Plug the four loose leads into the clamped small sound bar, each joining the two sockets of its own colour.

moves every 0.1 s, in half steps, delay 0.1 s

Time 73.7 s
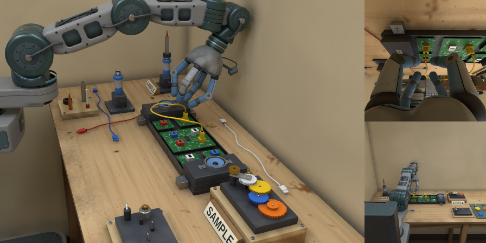C526 R506624530450584480470462412038t500472657i529500658m500528657r472500657e470565523

R500470498e502468500
R500466500e502466500
R500466500e502466500
R500472500e502468498
Re502478498
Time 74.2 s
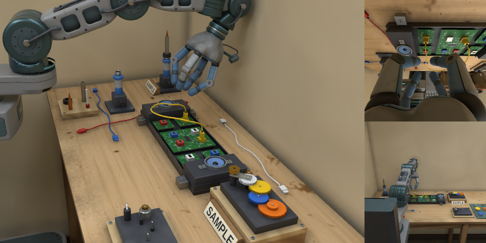C526 R506614529450584480470462412038t500472657i529500658m500528657r472500657e470554523

hold
hold
hold
hold
R500498504
R494500524503498494500
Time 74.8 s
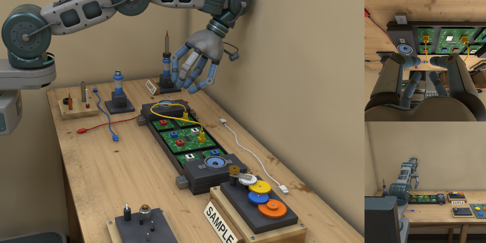C526 R506614529450584480470462412038t500472657i529500658m500528657r472500657e470553523

R488500549503496486500
R481498579506492476500
R480502599509490471500
R477514604511490469500
R477526600513490471500
